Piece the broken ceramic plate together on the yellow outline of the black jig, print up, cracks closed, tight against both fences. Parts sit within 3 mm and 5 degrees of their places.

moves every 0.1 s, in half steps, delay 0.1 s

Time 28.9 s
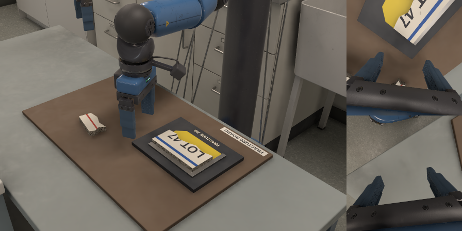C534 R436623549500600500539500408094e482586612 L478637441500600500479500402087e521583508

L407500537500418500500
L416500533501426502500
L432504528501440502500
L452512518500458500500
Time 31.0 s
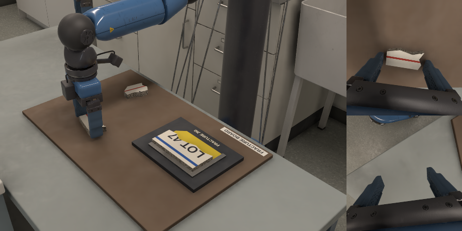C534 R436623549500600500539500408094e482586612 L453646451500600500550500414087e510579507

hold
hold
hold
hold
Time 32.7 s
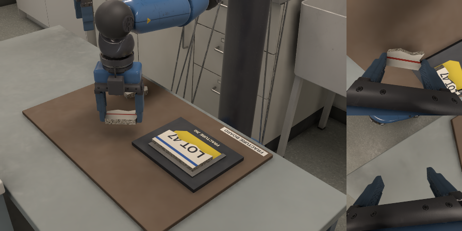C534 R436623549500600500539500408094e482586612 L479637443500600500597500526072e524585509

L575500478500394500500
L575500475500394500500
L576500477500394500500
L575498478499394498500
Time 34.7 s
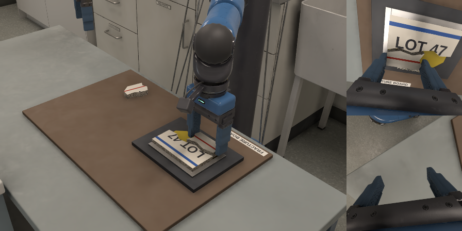C534 R436623549500600500539500408094e482586612 L521643429500600500433500574072e537586508

L501502497
L499500496
hold
L499498498
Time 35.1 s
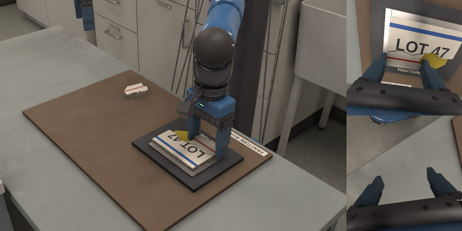C534 R436623549500600500539500408094e482586612 L521644429500600500433500574072e537586507

L499498498
hold
hold
L502500499500500500514
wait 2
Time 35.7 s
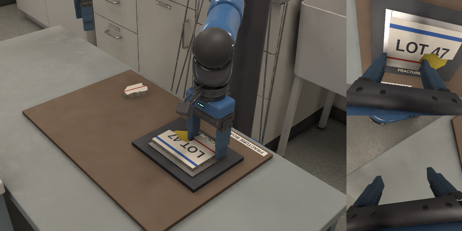C534 R436623550500600500539500408094e482586612 L521644429500600500433500575072e537586507

hold
hold
hold
L498490501
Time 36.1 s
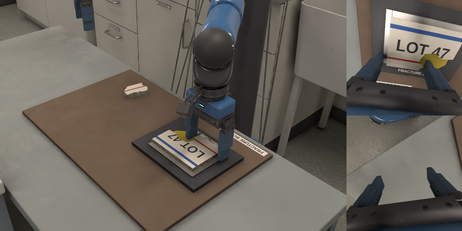C534 R436623549500600500539500408094e482586612 L521644428500600500433500575086e537586507

L498472501
L496466508500504500500
L488470518500510500500
L473482538500520500500
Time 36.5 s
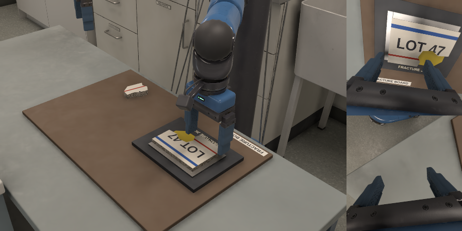C534 R436623549500600500539500408094e482586612 L520638430500600500435500576086e537586508

L457492561500534500500
L444498577500544500500
L436500587500548500500
L434500591501550502500
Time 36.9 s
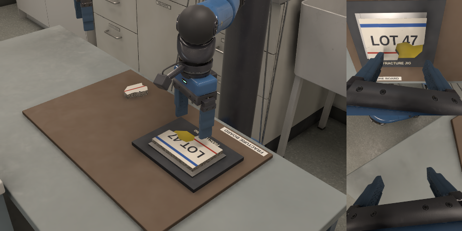C534 R436623549500600500539500408094e482586612 L510637443500600499458501591086e536590520

L434500594503552501500
L434500594502550499500
L432500592500550500500
L434500591501552502500
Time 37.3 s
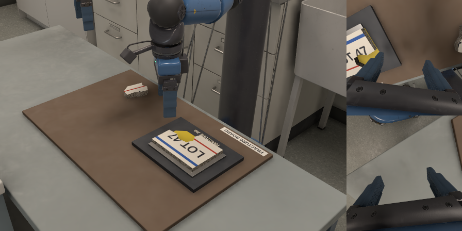C534 R436623549500600500539500408094e482586612 L495637464501600499495501600086e538592531

L432502592503552501500
L436502587503548501500
L442500578501544502500
L452504564501536502500
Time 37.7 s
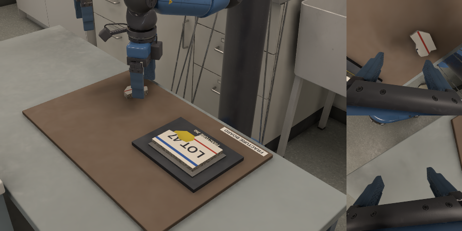C534 R436623549500600500539500408094e482586612 L481637483501600500532500595086e540592536

L466514545501526502500
L481514525501514502500
L492508510
hold
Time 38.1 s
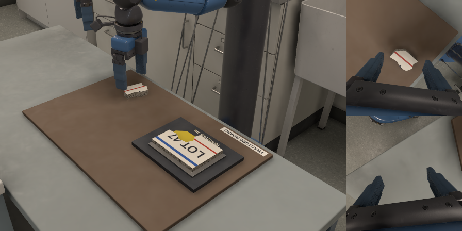C534 R436623549500600500539500408094e482586612 L475639492500600500548500588086e540592537

L500500500500500500500
hold
L500504500
L500516500
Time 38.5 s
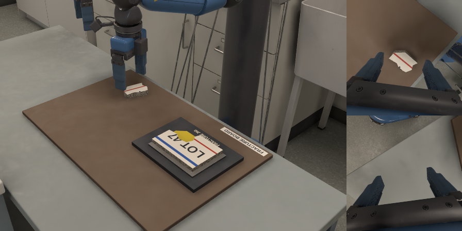C534 R436623549500600500539500408094e482586612 L475639492500600500548500588086e540592537

L500524500
L500526500
L500522500
L501516502
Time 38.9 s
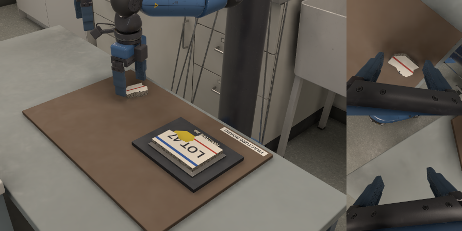C534 R436623549500600500539500408094e482586612 L475645492500600500548500588086e540592537

L500508500
hold
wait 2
L500500500502500499472
hold
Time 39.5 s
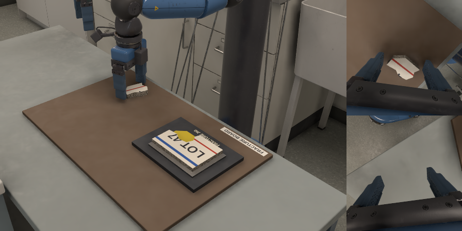C534 R436623549500600500539500408094e482586612 L474646492500600500548500588086e540592537

hold
hold
hold
hold
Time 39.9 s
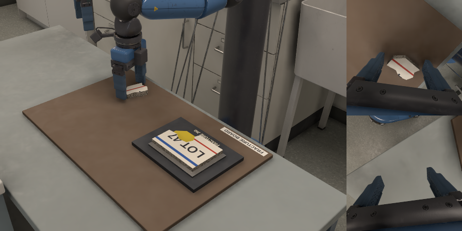C534 R436623549500600500539500408094e482586612 L474646492501600500548499588071e540592537

hold
hold
L501490502
L501472502
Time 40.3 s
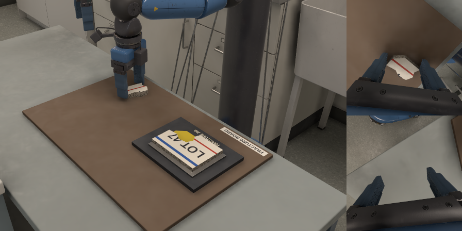C534 R436623549500600500539500408094e482586612 L475645492500600500548499588071e540592537

L505460494500506500500
L514456481500518500500
L529464458500534500500
L548482433500554500500
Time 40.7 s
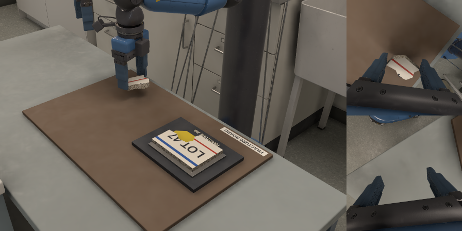C534 R436623550500600500539500408094e482586612 L478637487500600500560500580071e540592536

L563496415500568500500
L569500406500576500500
L571500402499580498500
L573500401499582498500
